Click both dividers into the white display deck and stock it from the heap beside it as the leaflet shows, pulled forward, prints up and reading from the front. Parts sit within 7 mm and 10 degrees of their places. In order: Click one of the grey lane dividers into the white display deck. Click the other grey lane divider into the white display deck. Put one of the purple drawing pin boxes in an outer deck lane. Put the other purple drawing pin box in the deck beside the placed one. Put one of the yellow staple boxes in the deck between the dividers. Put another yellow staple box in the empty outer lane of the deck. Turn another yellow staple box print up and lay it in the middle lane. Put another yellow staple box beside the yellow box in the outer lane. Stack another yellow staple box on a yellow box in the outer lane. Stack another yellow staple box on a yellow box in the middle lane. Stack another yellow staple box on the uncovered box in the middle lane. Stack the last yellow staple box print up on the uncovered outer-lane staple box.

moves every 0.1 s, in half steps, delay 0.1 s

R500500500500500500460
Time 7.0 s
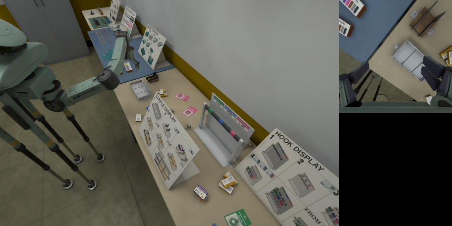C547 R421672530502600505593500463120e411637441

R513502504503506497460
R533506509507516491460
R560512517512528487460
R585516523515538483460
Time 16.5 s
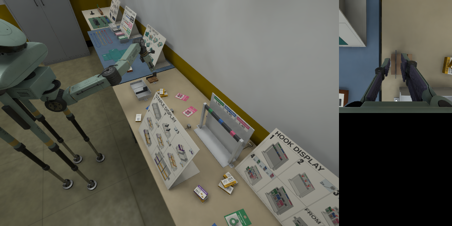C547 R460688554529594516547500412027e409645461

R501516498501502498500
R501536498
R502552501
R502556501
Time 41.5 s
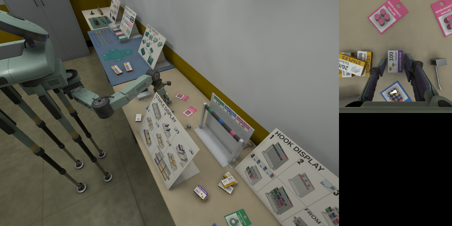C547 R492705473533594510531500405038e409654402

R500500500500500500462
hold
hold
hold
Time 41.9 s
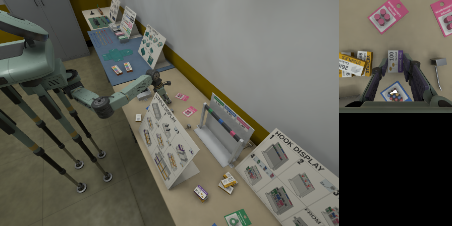C547 R492705473533594510531500405037e409654402

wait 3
R500478500
R499454501
R495424506501504501500
R484412515504510501500
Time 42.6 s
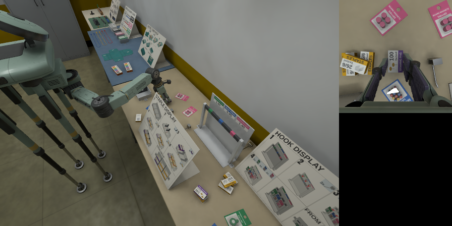C547 R491699473533594510531500405037e409650402

R453428538509528502500
R420460563513544506500
R404484575516552509500
R402494576515556510500
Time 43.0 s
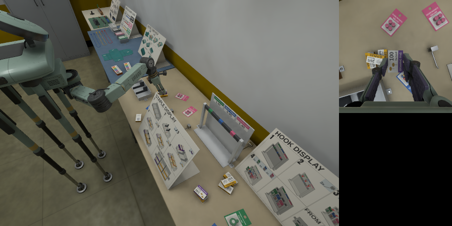C547 R479686483533594510507508401037e407641404

R400500577509558511500
R397504580505560512500e526470550
R398506578501560511500e541490566
R400508577495560512500e544484582
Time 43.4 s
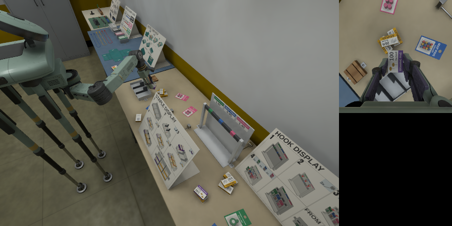C547 R457686499528596502465513407037e412635414

R400512577489562512500e541466604
R400514577482562511500e535456623
R408514570479558508500e527462626
R413514564478554507500e520472625
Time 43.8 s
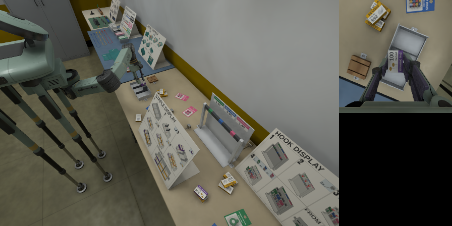C547 R436688514518597483427502431037e419627438

R433510551482542502500e511482601
R454506534486528501500
R477504517494514500500
R492502506
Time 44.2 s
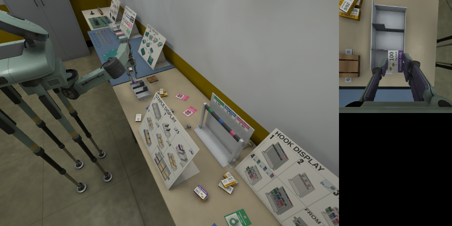C547 R423690523510594467412493454037e420625454

R500500500500502500500
hold
R500500500
R499502499
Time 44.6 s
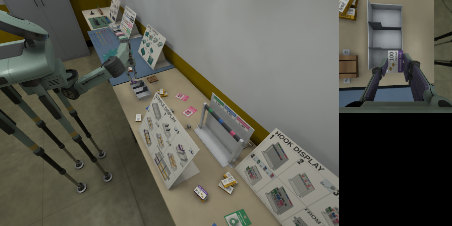C547 R423690523510594466411493455037e420625454

R497516495501498501500
R497532489501496501500
R498542490
R498542496
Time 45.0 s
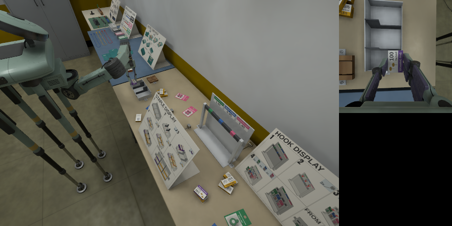C547 R423696522510594467412493453037e421627452

R500536500
R500526500
R500516500
R500506500500500500510
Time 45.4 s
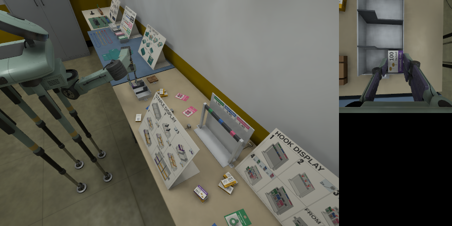C547 R422702522510594467412493454037e422629453

R500500500500500500505
R500500500
hold
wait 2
R500480500
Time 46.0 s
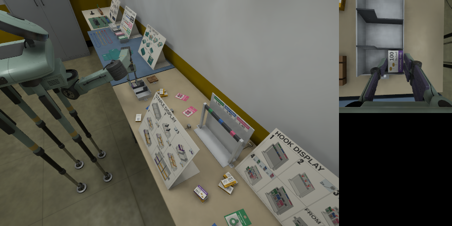C547 R422702522510594467412493454042e422629453

R501456499500500500518
R502428489504502498500
R504416471510504495500e474466448
R509424439521506489500e463472394
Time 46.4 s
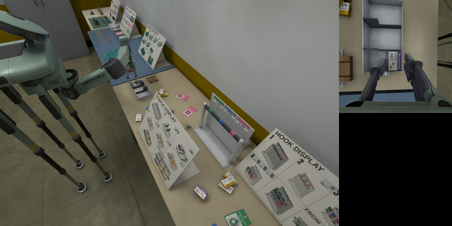C547 R423691520510595469411495454052e419623447

R515440409529508483500e456500351
R518452390532512483500e444522332
R518456387530514484500e431534337
R518456387525514487500e421538354
